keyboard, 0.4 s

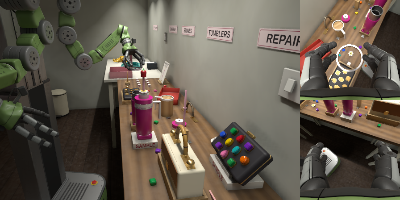R -335 321 593, 62 65 43, 56 2 -83, 126, tips 18 -74 147, 18 74 147, -18 74 147, -18 -74 147. L -84 239 1245, 38 76 -53, -81 0 -59, 66, tips 18 41 147, 18 -41 146, -18 -44 146, -18 43 146. Base. Camera 513, 0 35 94, 100 0 0

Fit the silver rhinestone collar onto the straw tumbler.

L> d8 f3 s95 e18 middle 0 2 -1 ring 0 -1 0
